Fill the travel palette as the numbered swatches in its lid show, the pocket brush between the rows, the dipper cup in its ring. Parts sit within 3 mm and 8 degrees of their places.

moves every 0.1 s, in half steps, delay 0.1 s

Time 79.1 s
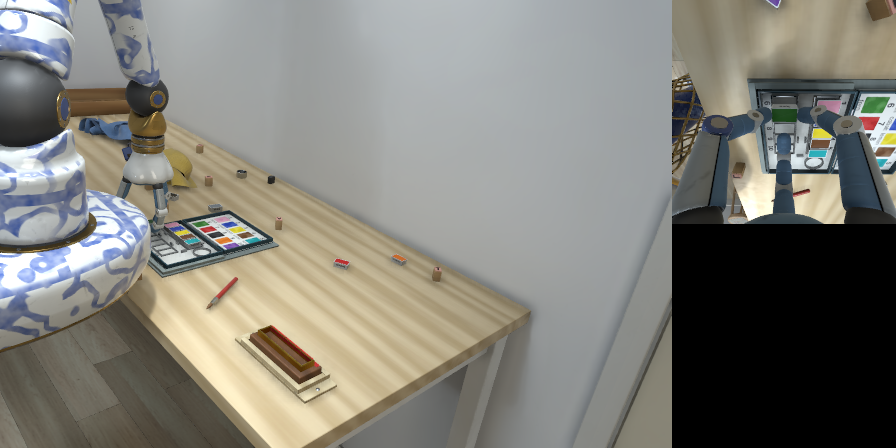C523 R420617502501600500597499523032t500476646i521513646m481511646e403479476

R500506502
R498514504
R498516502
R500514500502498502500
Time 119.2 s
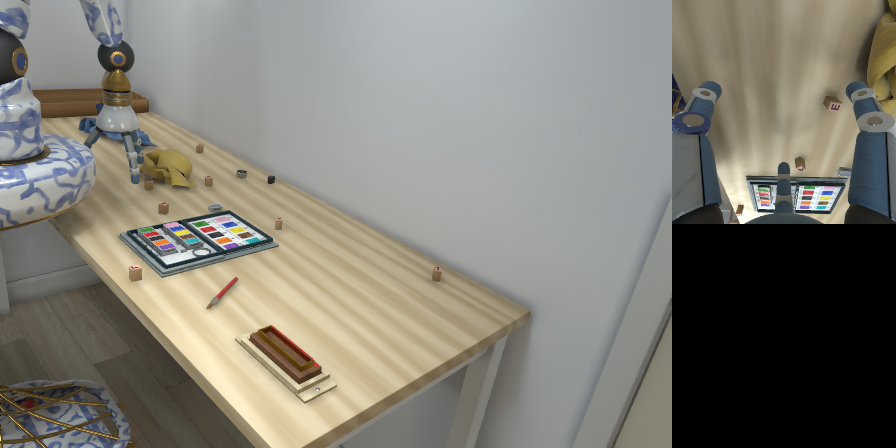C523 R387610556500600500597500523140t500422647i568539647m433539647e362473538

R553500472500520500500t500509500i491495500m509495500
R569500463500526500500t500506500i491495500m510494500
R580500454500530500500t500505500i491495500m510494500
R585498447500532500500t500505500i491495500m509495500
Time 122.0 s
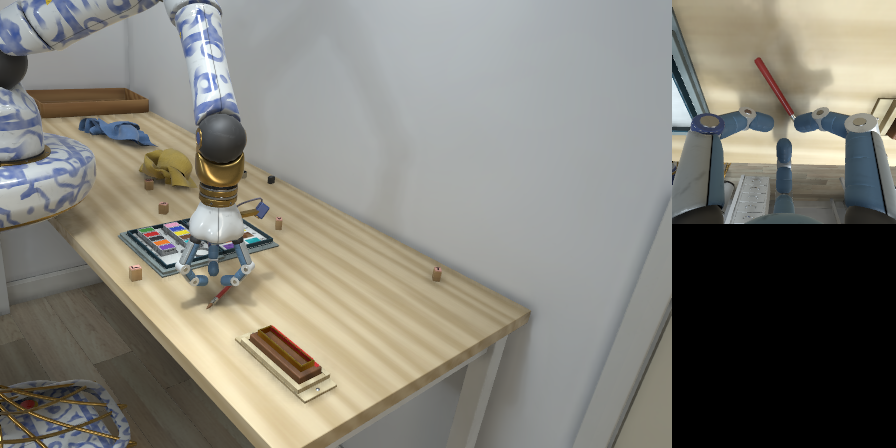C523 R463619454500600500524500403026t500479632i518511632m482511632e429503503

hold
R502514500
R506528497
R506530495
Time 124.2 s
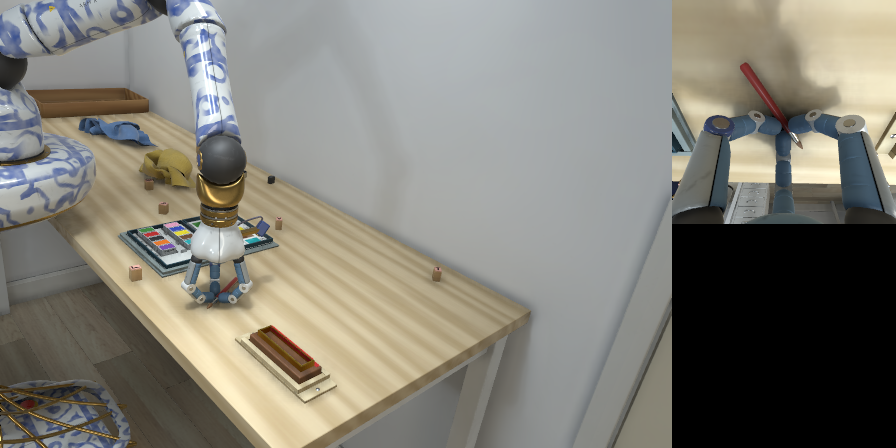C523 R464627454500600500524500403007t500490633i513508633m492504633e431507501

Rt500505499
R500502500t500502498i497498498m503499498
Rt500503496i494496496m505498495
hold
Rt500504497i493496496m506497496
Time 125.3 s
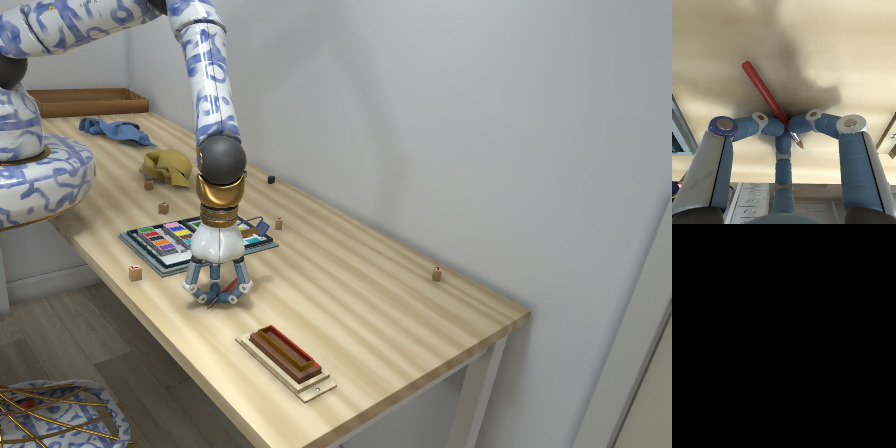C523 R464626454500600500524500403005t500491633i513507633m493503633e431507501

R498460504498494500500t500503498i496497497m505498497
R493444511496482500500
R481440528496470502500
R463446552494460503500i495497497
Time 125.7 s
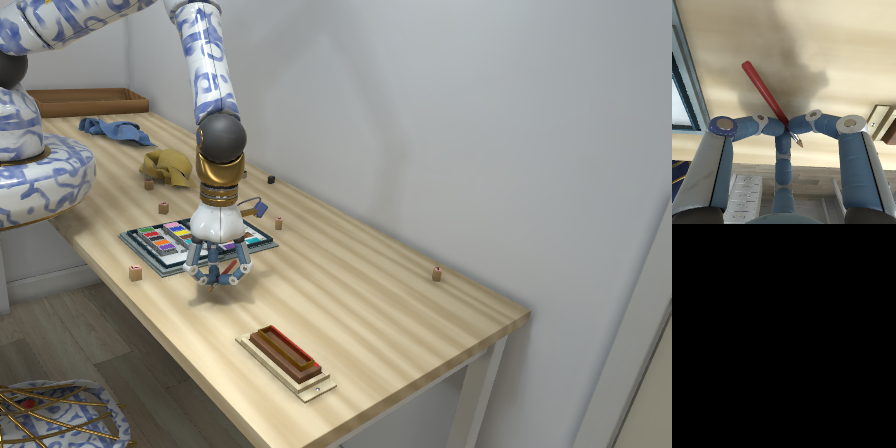C523 R462616457500600498536498407005t500491633i513507633m493503633e426498505

R449462570492454501500m505498496
R442480580492450501500t500504498m506498496
R440492585492450501500i494496497
R439498587492450501500t500504497
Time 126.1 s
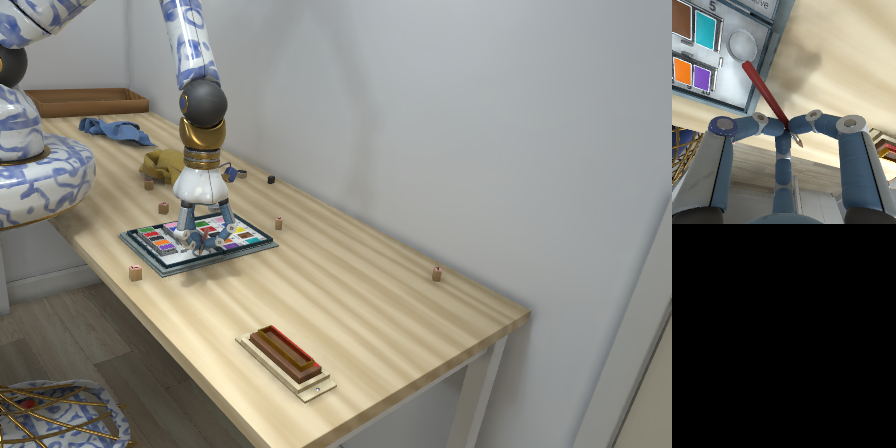C523 R450610473503600492567492426004t500492633i512507633m493503633e412485514

R438500585492450499500i495497497m505498496
R440502581492452499500t500503498i496497497m505498497
R445508574494456499500
R456518561496462498500
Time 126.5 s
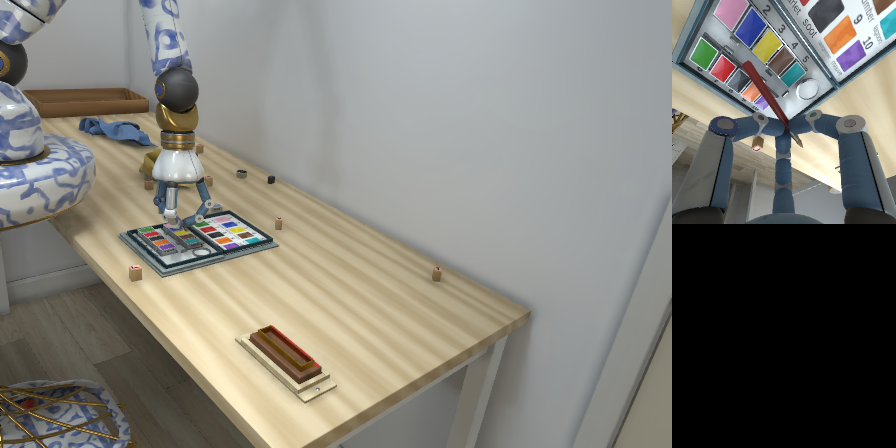C523 R437611491508599487589487456004t500492633i512507633m493503633e400478520

R468526542498470498500
R482530524498480498500
R493522511500490500500i495497497
R498510504i496497497
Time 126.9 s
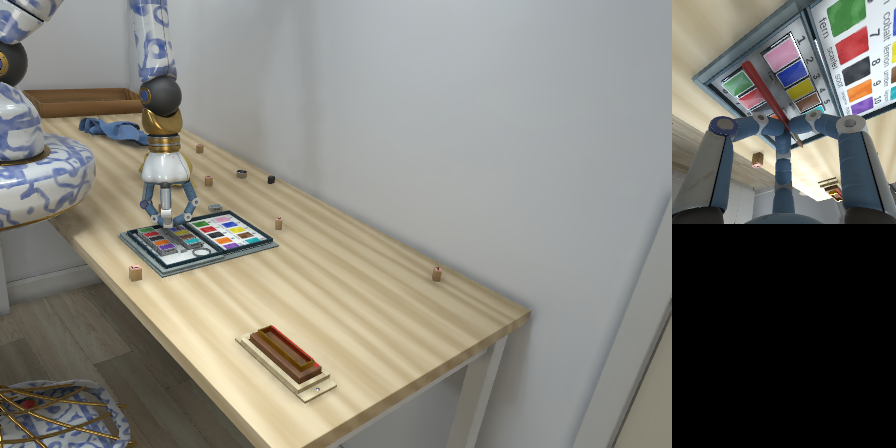C523 R432617497512598487595485472004t500492633i512507633m493503633e402478517

R500502500
hold
hold
hold
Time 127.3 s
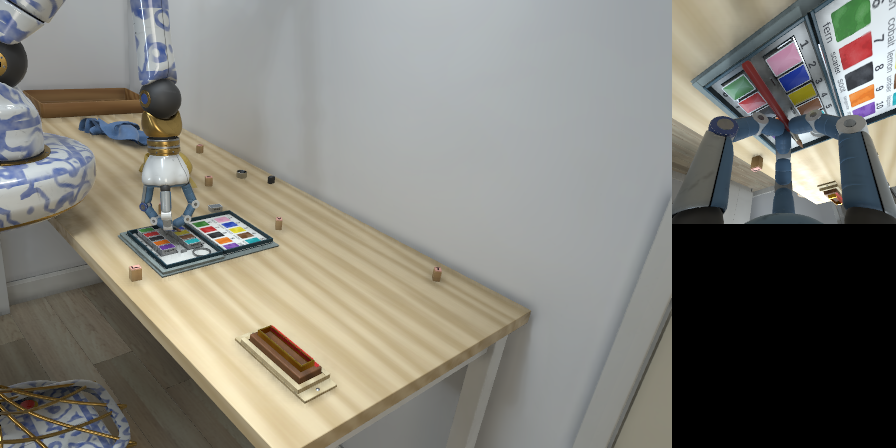C523 R432617497511599487595485471004t500492633i513507633m493503633e403478516

R504508498498498498500
R506518495496496496500
R504520498
R500518498
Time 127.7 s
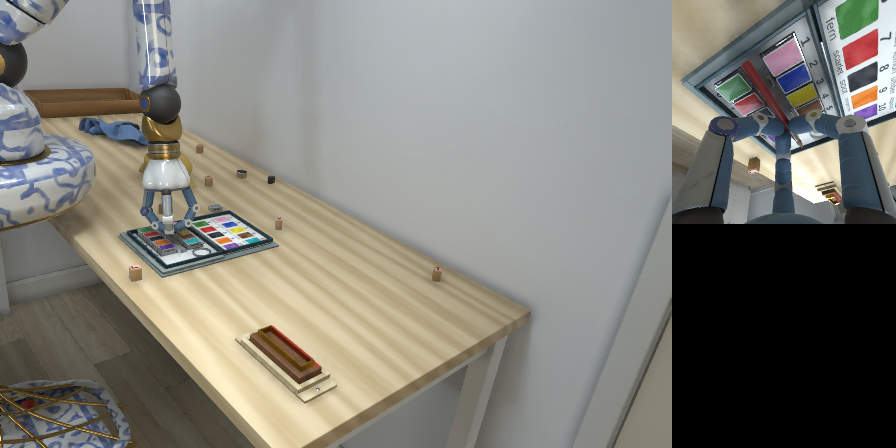C523 R433620496513598485595483473004t500492633i513507633m493503633e406480515

R500512500
R500508500
hold
hold
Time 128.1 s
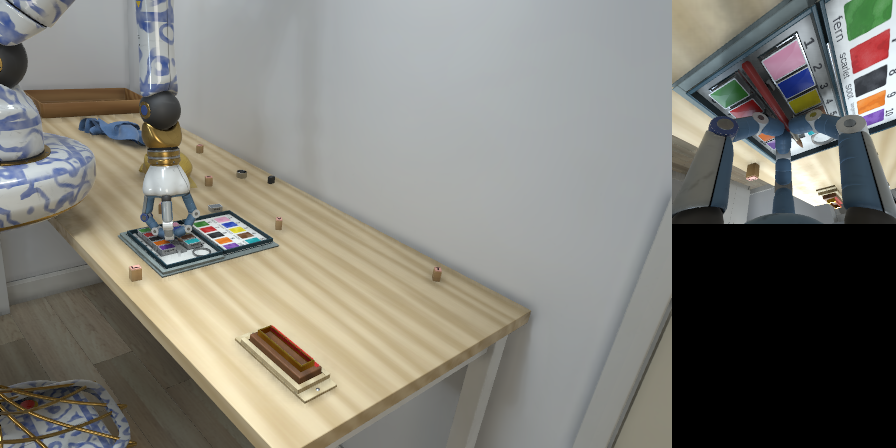C523 R433622496513598485595483473004t500492633i512507633m493503633e409482513

hold
Rt500502498m503499497
Rt500498498i498499498m499501498
Rt500494499i501500499m495504499
Rt500493500i502501500m493505500
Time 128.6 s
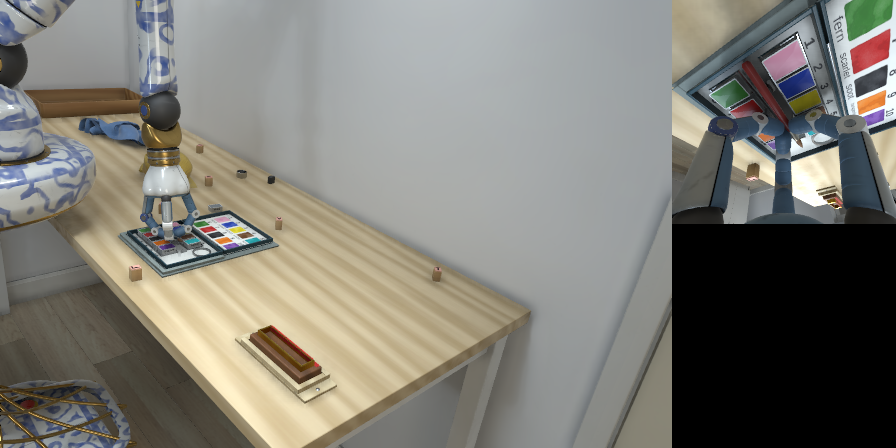C523 R433622496513598486595483473006t500490632i512507633m492503632e409482513

Rt500493500m493506500
Rt500497500m496503500
hold
hold
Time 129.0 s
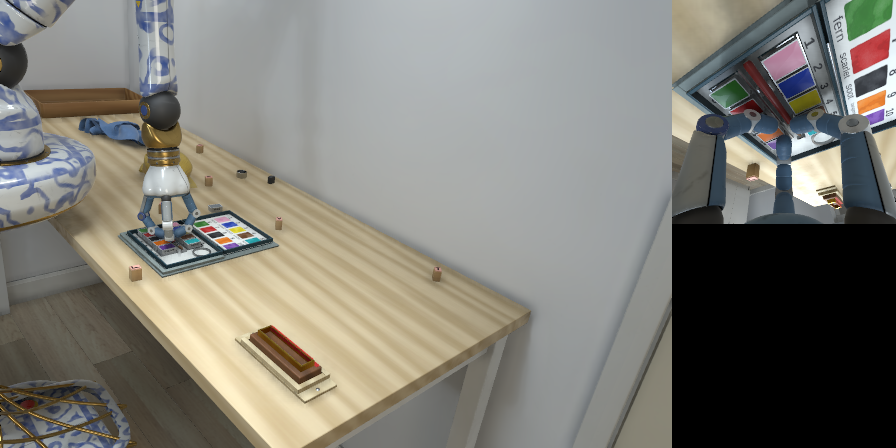C523 R433622496513598486595483473017t500484632i514508633m485508632e409482513

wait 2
R500484500
R500466504t500497500i503502500m498501500
R502456520500498500500t500492500i507504500m493504500
R506452542502498502500t500487502i511506500m490506500
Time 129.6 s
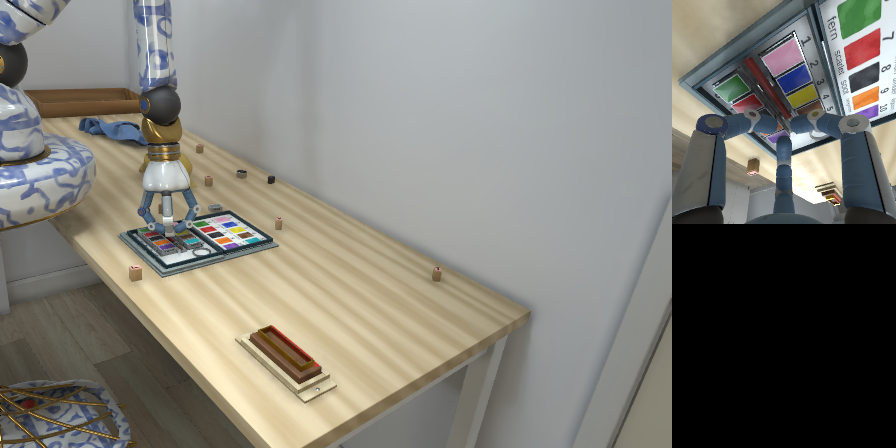C523 R433617497513598486595483474020t500482632i515509633m485509632e401478519

R513462567502498504500t500490501e431498590
R515476589502496504500e441512589
R516488601502496502500
R517496603502496502500t500500499
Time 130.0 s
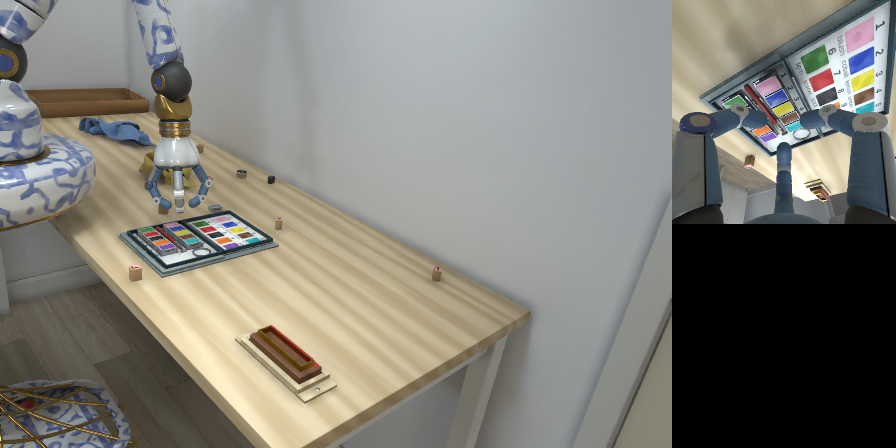C523 R435610514511599489596486475041t500471633i525514633m476514632e388479536

R517500605502496504500
R517502605504496504500
R517502605504496504500
R517500603504496504500
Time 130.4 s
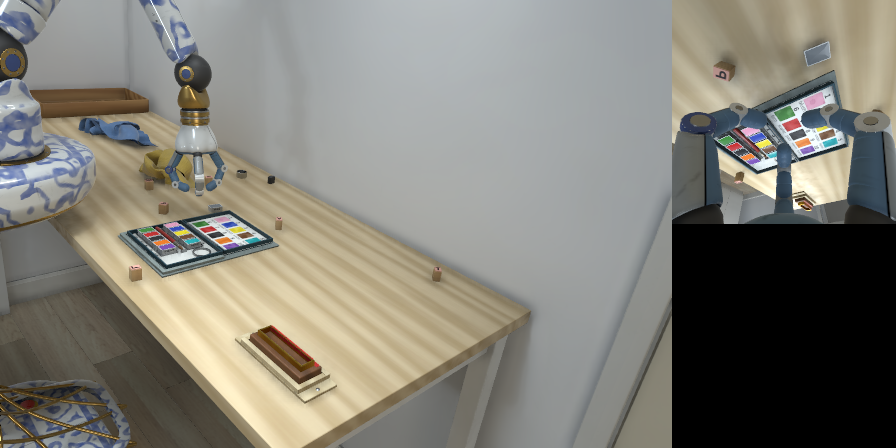C523 R439610537509599491597489478042t500471632i526514633m475514632e382486548

R517500605504496504500
R517502605506496503500
R517502603506496503500e493536533
R517500603504496504500
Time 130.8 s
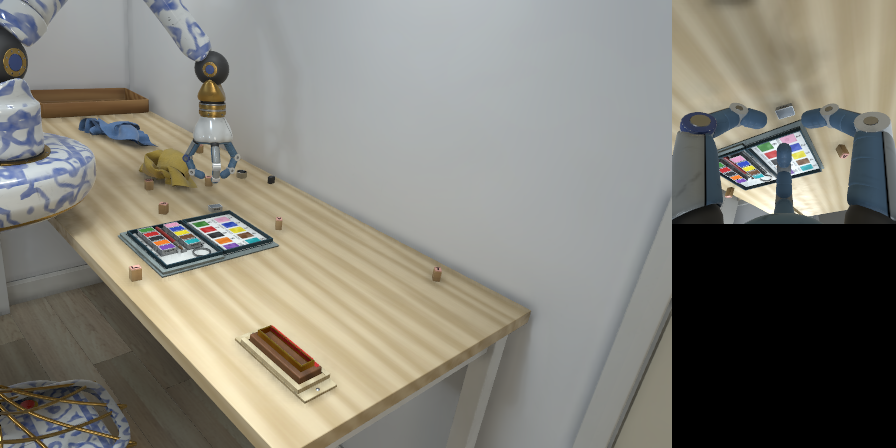C523 R442610560506600494598493480042t500471632i526514633m475514632e380494557

R517500605504494502500
R517502605506496501500
R517502605506496503500
R517502603504496504500
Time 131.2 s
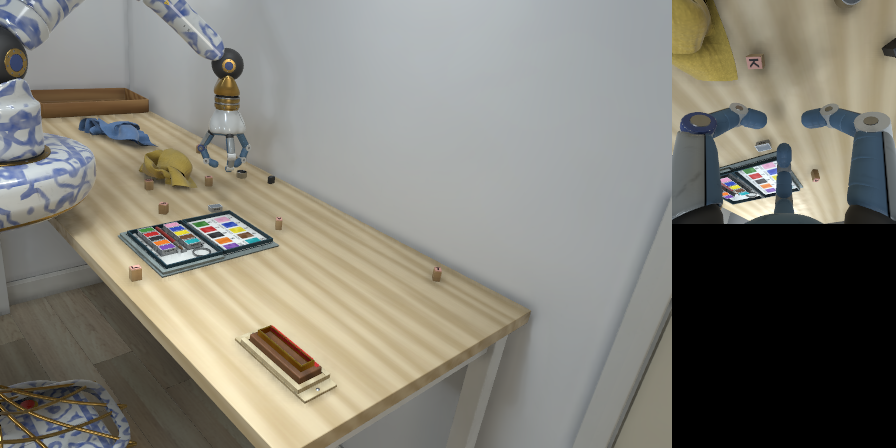C523 R445610584504600496598495483042t500471632i526514633m475514632e381504563

R519504603504496504500
R518510597506496503500
R514522579
R512532559504498502500
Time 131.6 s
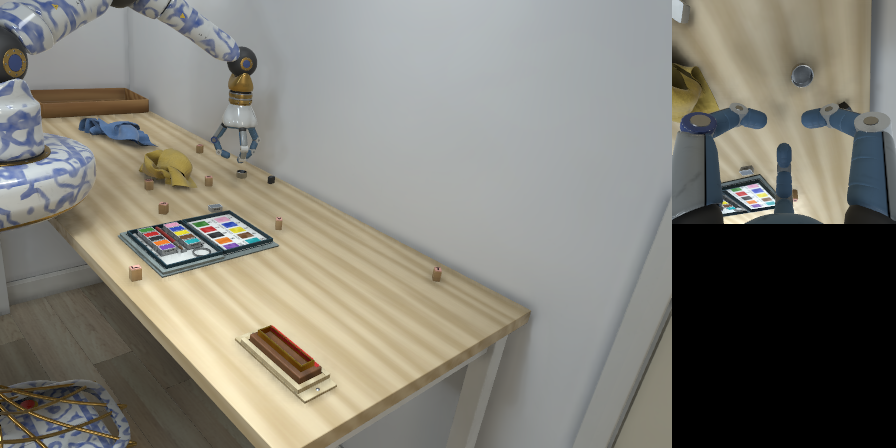C523 R448612606501600498599498486042t500471632i526514633m475514632e387517567

R508536535504498502500
R506532516
R502518504
hold
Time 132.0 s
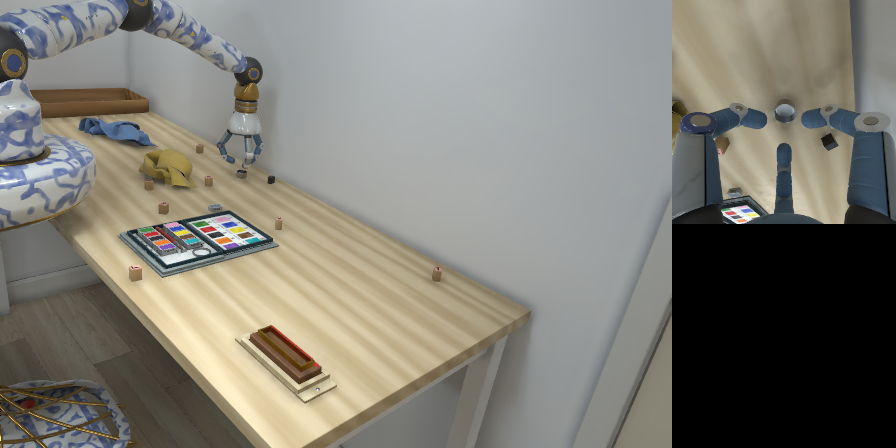C523 R449619613500600499599500487042t500471632i526514633m475514632e390524568

hold
R502500500
hold
R500502500
R498510502
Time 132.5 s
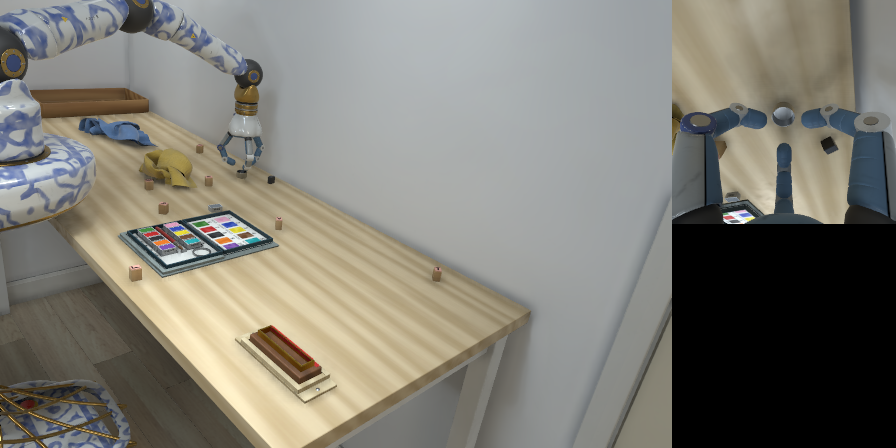C523 R450619613501600500599499487042t500471632i526514633m475514632e390524568

R498518504500498502500
R498522504
R500524502t500503500i497499500m502499500
R500518500t500506500i495498500m504497500
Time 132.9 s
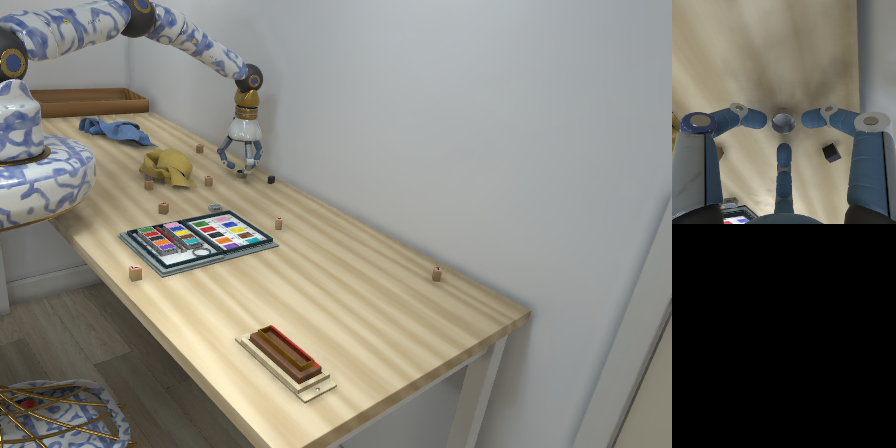C523 R449623614500600500599500488042t500471632i526514633m475514632e391528568

R500510500
R500504500i495497500m504498500
Rt500502500i496497500m504498500
Rt500502500i496497500m504498500
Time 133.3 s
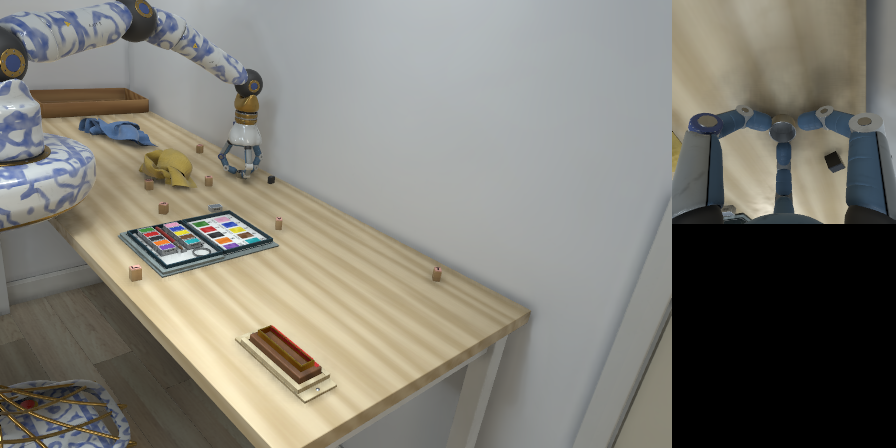C523 R449625614500600500599500488031t500477632i520512633m480512632e392529568

Rt500503500
Rt500499500i499499499m501499500
Rt500500499i497499498m502499498
hold
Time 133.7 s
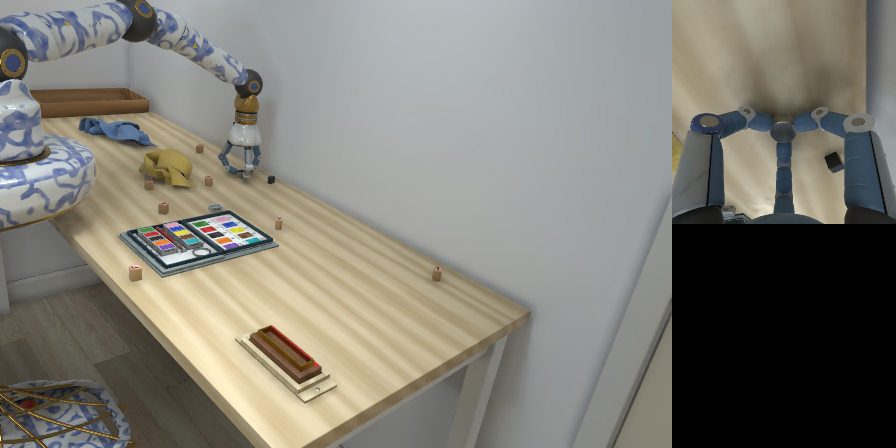C523 R449625614500600500599500488027t500478633i518510633m482511633e392529568

Rt500502499i497498499m503498499
hold
hold
R500484498
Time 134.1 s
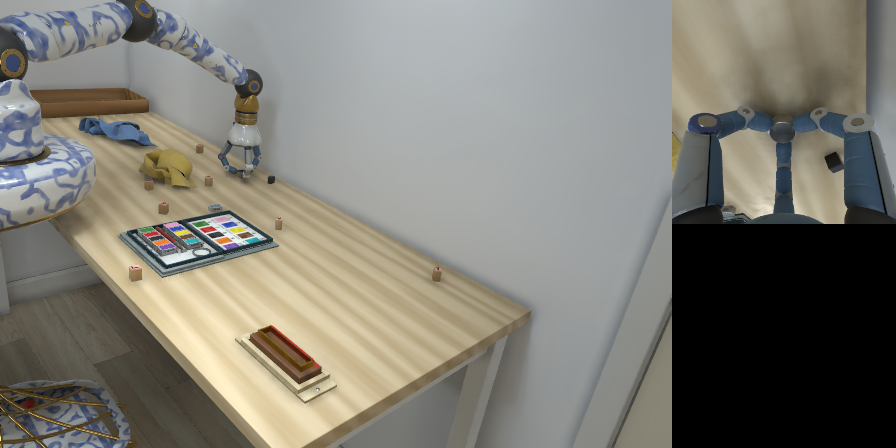C523 R449625614500600500599500488026t500478632i517509633m482510632e392529568

R500468496
R498454484e484462498
R499446468e479448494
R500450442e480436486
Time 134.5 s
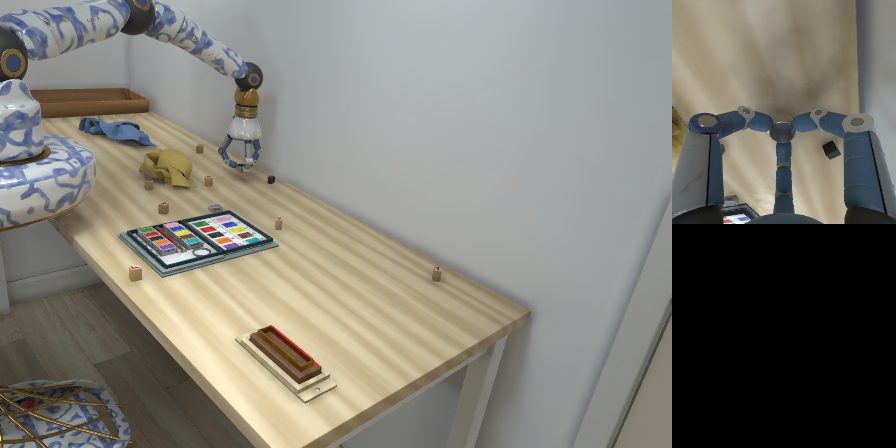C523 R449618611500600500599500488025t500478632i517509633m482510633e389520568

R500460420
R498474406
R499488398
R501496395
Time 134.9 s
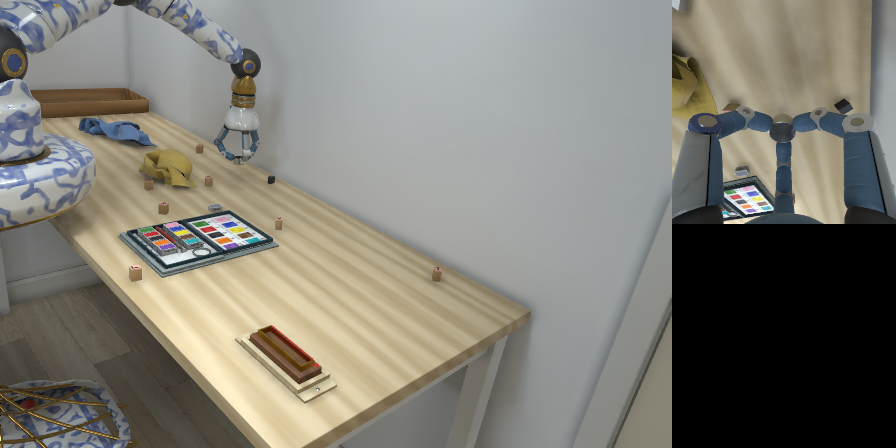C523 R449611593500600501599500488025t500478632i517509633m482510633e386506562

R499498398
R499498398
R499498396
R499500398e513468469
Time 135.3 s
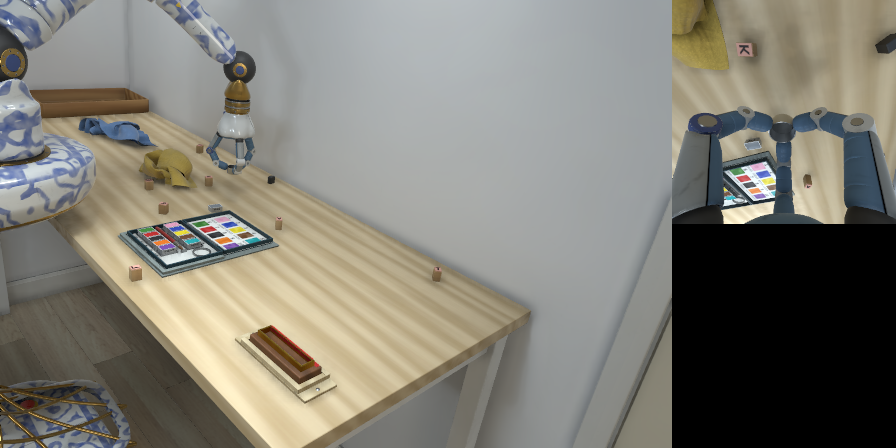C523 R450610570500600501599500488025t500478632i517509633m482510633e389496554

R499500398e515472468
R499498398e520474464
R499498396e524476459
R499500398e526478457
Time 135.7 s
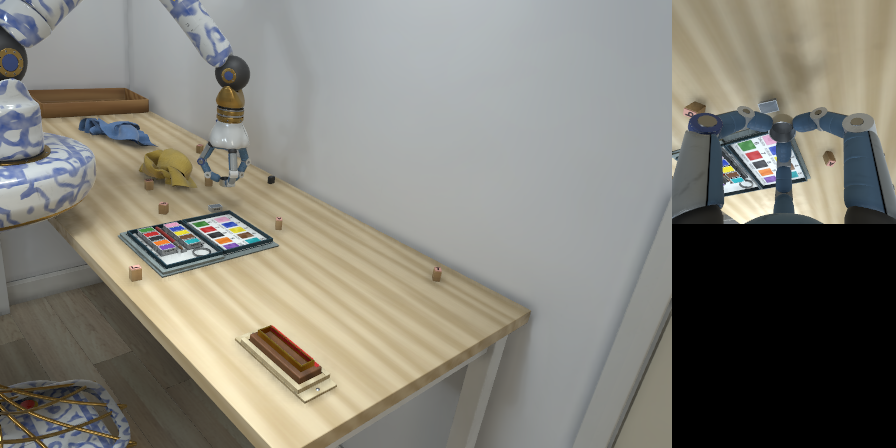C523 R449610547500600500599500488025t500478632i517509633m482510633e393490546

R499500398e528480455
R499498398500500500500e528482455
R499498398
R499500398
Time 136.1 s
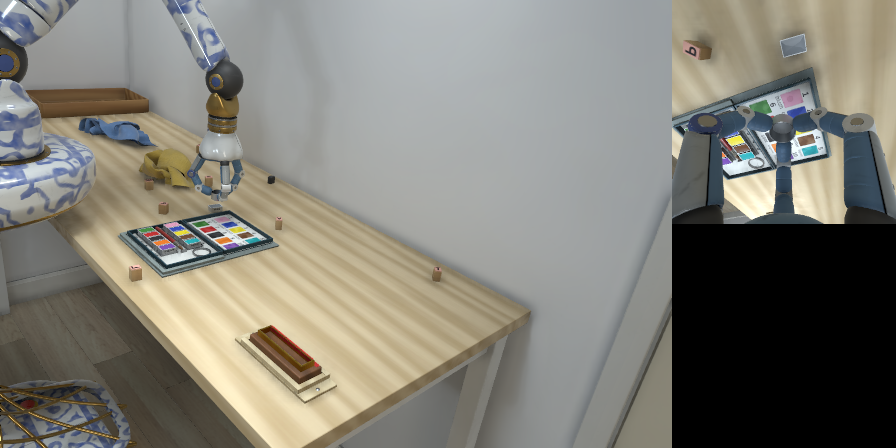C523 R450610524500600501599500488025t500478632i517509633m482510633e400485535

R499500398m502498498
R500504401
R498510408
R500520422
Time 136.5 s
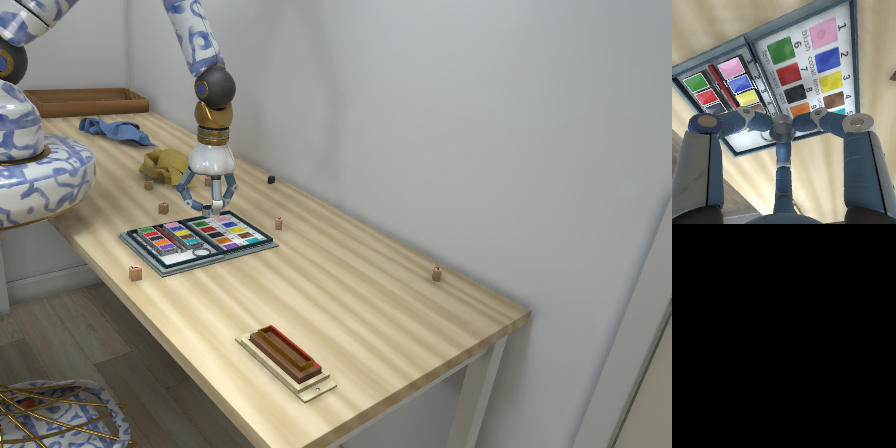C523 R450611502500600501599500488025t500478632i517509633m482509632e407484523

R500530440
R498532466
R499530486
R500518496
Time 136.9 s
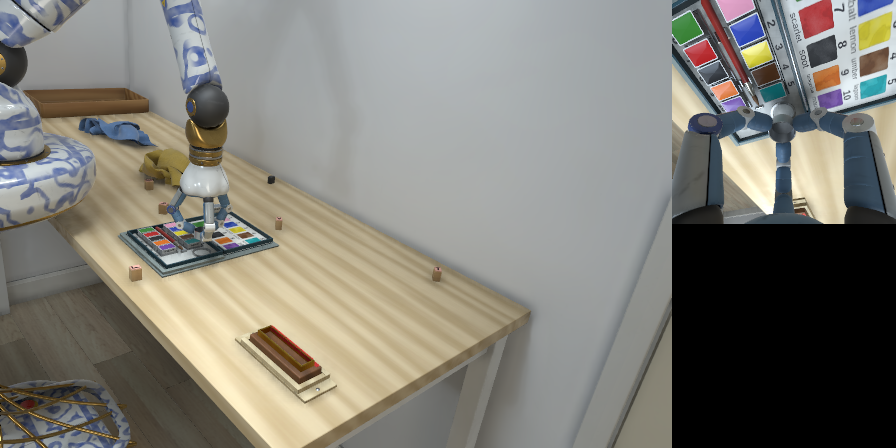C523 R450617491500600500599500488025t500478632i517509633m482509632e414488517

hold
hold
hold
R502508500
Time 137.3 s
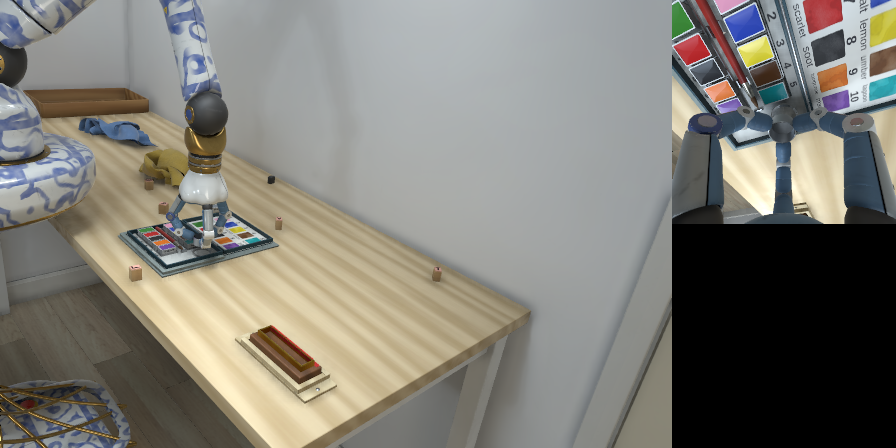C523 R450619491500600500599500488025t500478632i517509633m482509632e414488517

R504516502
R504516502
R500514500e510512503
R500512498
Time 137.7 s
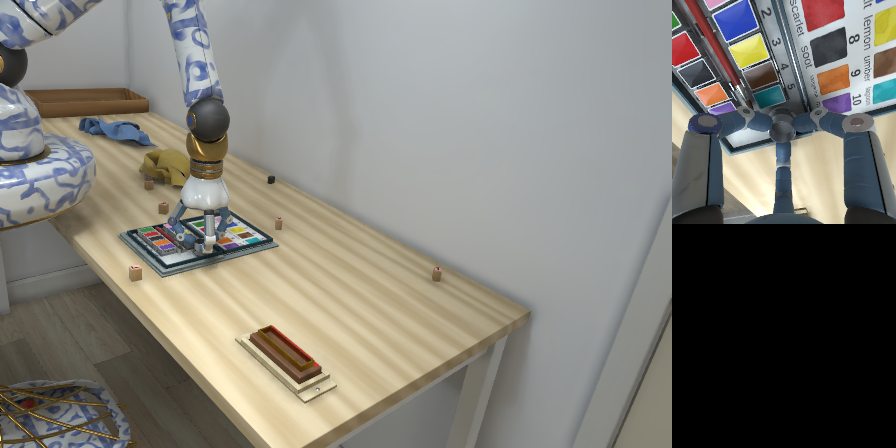C523 R450622491500600500599500488025t500478632i517509633m482509632e417491517

R500508500
R500504500
hold
hold
Ri499498499m501499499
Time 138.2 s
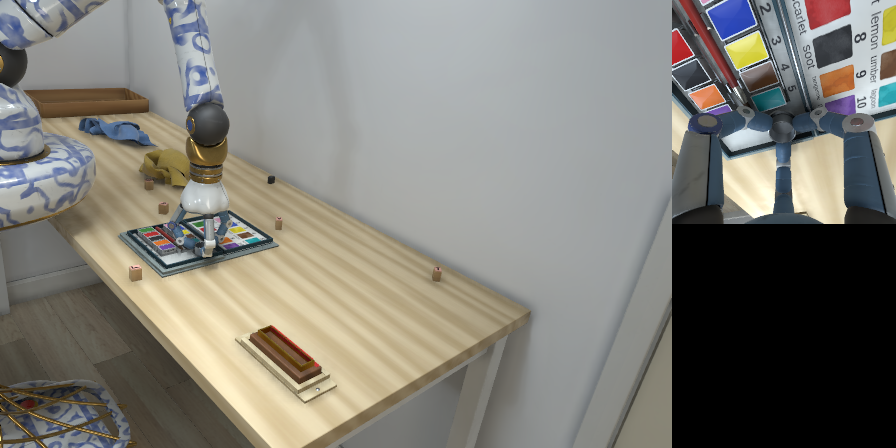C523 R450624491500600500599500488025t500478632i517509633m482509632e418492517

Rt500501500i500499500m501500500
Rt500499500i500501500m499500500
Rt500498500i501501500m499501500
Rt500498500i502501500m498501500
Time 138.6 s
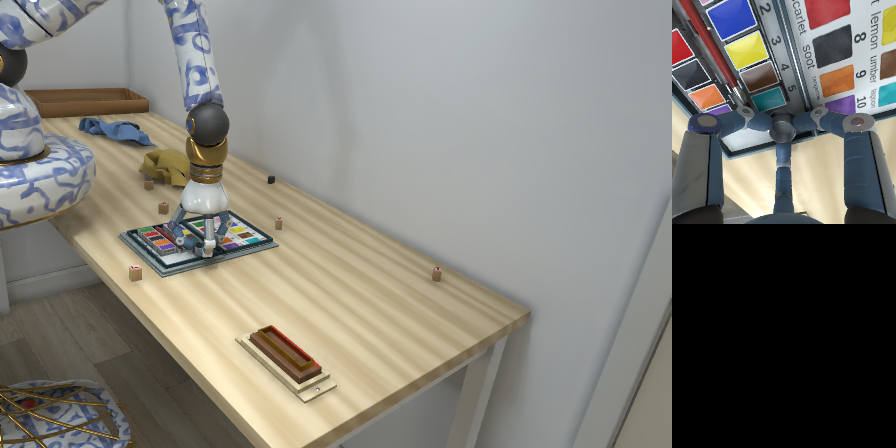C523 R450624491500600500599500488027t500476632i518510633m482510632e418492517

Rt500497500i503501500m497501500
Rt500497500i503502500m496502500
Rt500499500
Rm497502500
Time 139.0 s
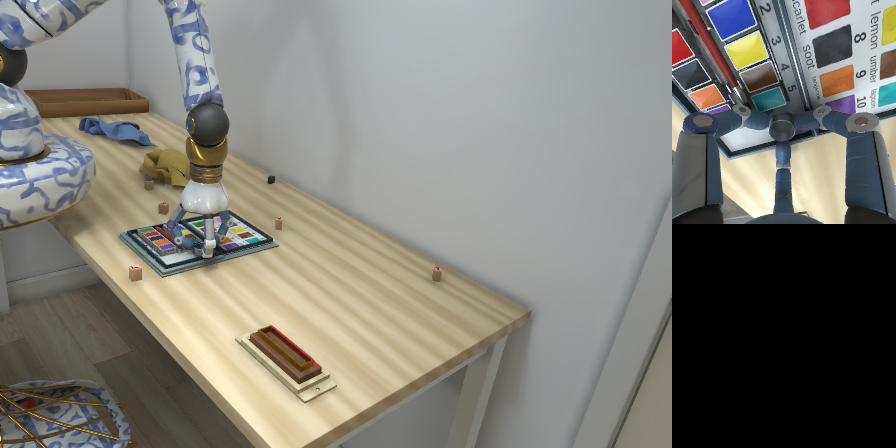C523 R450624491500600500599500488034t500473632i521511633m479511632e418492517

Rm499501500
hold
Rm501500500
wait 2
R500486500
R500468500t500498500i503502500m498501501
R500452500t500493501i508505502m493504503
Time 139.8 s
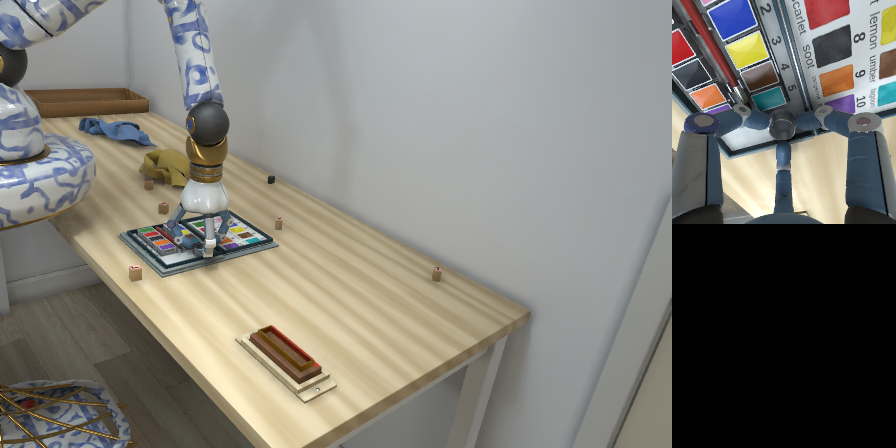C523 R450621491500600500599500488034t500474632i521512633m478512632e415489517

R498440500t500490506i513508508m488507509
R498424500t500485513i513507512m485509513
R494412501t500483512i514508510m486509510
R486406501t500482507i516509506m484510506
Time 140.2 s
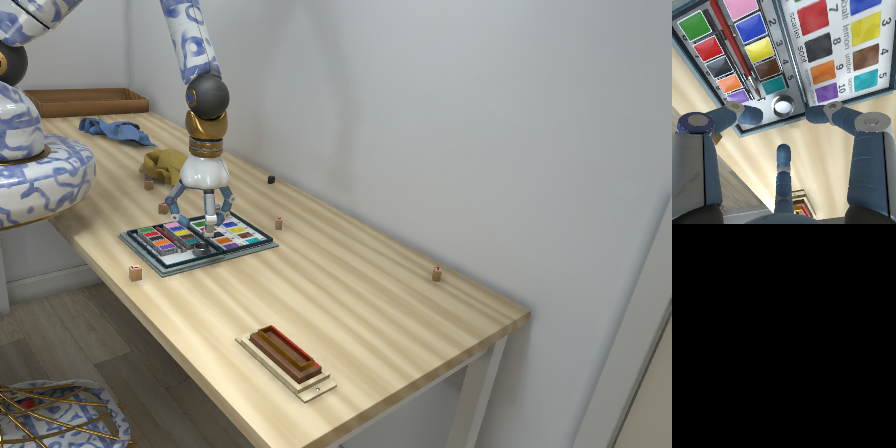C523 R450607491501600500599499488064t500461642i535520642m465520643e404480519

R478406500t500483503i517510503m484509503
R466414500t500483500i517510501m483510501
R454430501t500480500i517510500m483509500e420458484
R444460502t500483500i516510500m484509500
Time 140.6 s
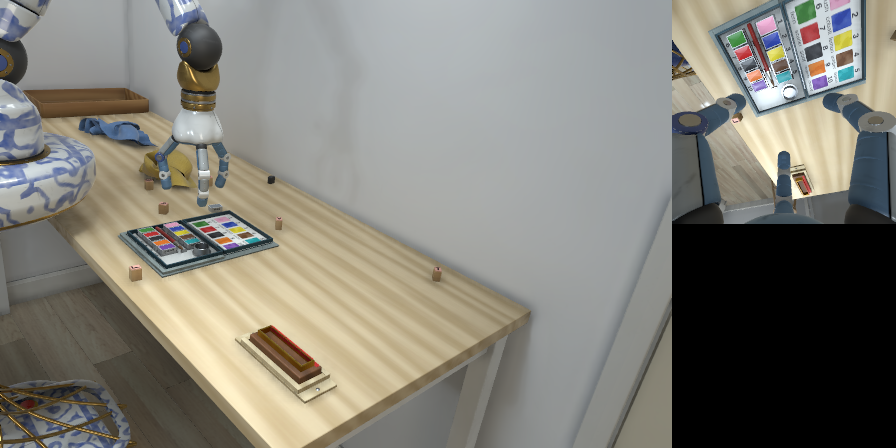C523 R443587491501600501599499488108t500439647i554531647m446531647e387469515

R442486502t500484501i514509500m486508500
R452498501t500491500
R464500502t500493499i504502500
R482500502
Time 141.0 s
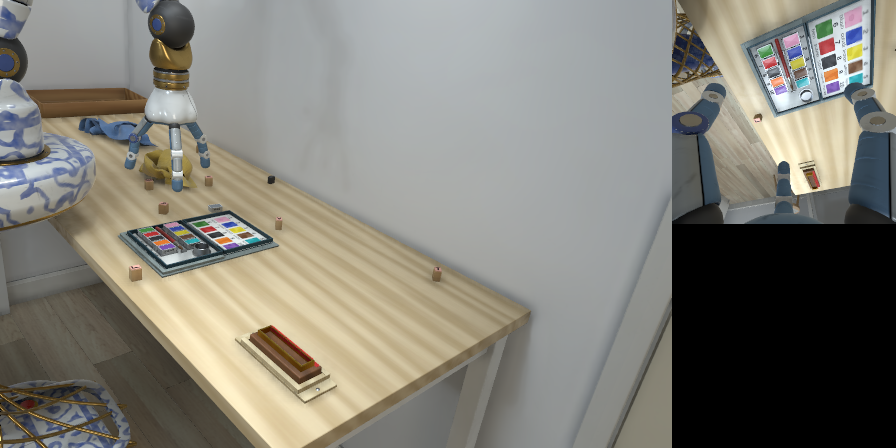C523 R432584491501600501599500488142t500420647i571541647m429541647e377464510

R494500501
hold
hold
hold
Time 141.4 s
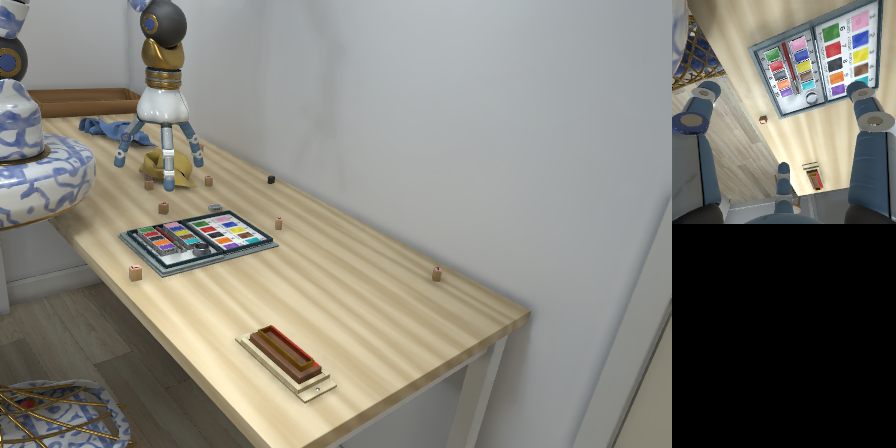C523 R430584491500600500599500488142t500417646i571541647m429541647e376464510

hold
hold
hold
hold
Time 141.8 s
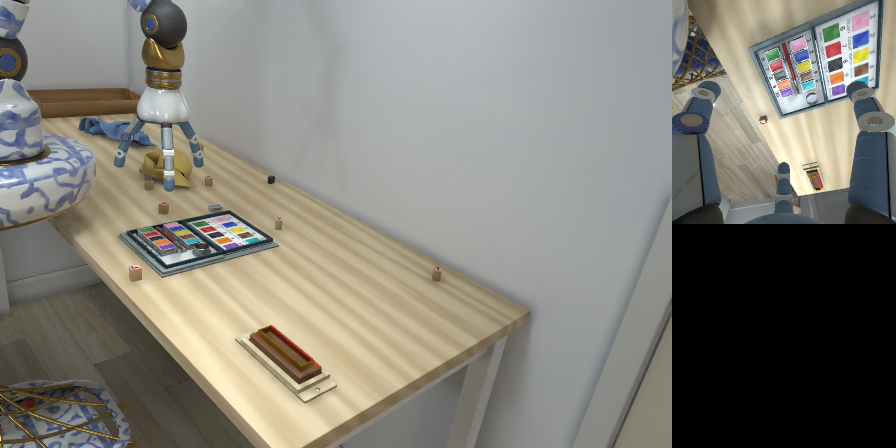C523 R430584491500600500599500488142t500417646i571541647m429541647e376464510

hold
hold
hold
hold
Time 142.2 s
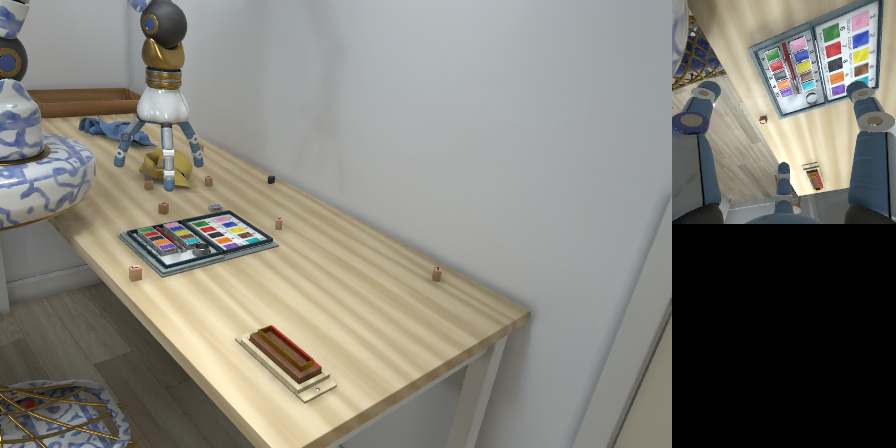C523 R430584491500600500599500488142t500417646i571541647m429541647e376464510

done
